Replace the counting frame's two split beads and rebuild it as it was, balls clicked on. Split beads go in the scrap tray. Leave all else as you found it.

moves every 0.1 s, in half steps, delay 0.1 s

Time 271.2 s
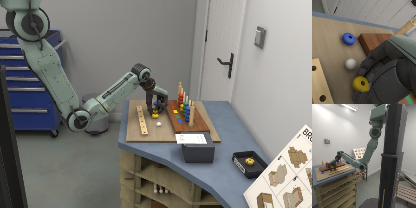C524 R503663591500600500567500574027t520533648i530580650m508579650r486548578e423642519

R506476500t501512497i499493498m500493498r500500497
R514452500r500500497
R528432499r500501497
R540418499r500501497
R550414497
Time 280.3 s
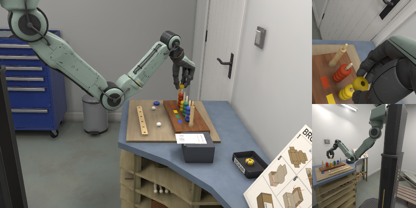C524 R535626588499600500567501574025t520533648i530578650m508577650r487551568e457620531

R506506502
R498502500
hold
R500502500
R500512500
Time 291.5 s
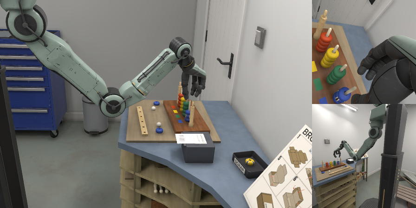C524 R542628562500600500567500574040t519527648i531586650m508587650r487548580e460622518

hold
hold
R500500498
R500500500
hold
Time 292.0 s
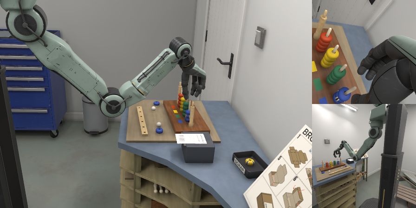C524 R542628562500600500567500574040t519527648i531586650m508587650r487548580e460622517

R500508502
R500530500
R500554500
R500570500
R500574500
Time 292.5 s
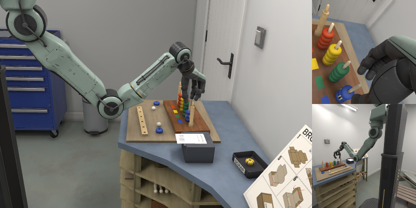C524 R542633562500600499567501574040t519527648i531586650m508587650r487548580e458625517

R500558500
R500538500
R500518500
hold
hold
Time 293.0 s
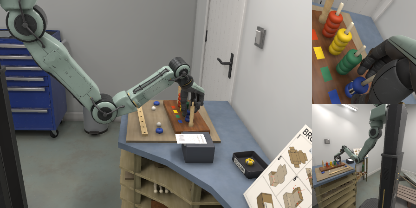C524 R543648562500600500567501574040t519527648i531586650m508587650r487548580e452629515

Rt500502500i499498500m500497500
R500500500t500505500i499494500m500494500
Rt500508500i500491500m500491500
Rt500510500i500493500m500494500
Rt500503500i500495500m500494500
Rt501501499i499498499m500498499
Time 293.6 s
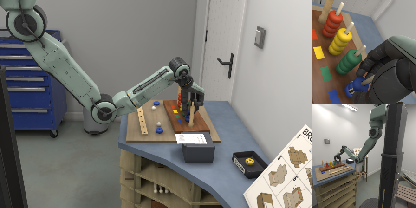C524 R543648562500600500567500574027t519533649i531579650m508579650r487548580e452629515

Rt501507498i499495498m500496498r500500498
R500496500t502514496i499494498m500495497r500500496
R498466498t501516496i499493498m500494497
R498430498m500494498r500500496
R500412500i499492498r500500497
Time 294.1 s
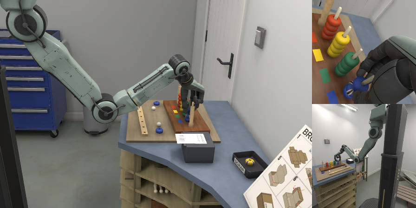C524 R542643562500600500567500574025t519533648i531578650m508577649r487548576e453628516

R498414502500500500500r500500497
R480440504r500501497
R460470505
R438500511r500501497
R422522516
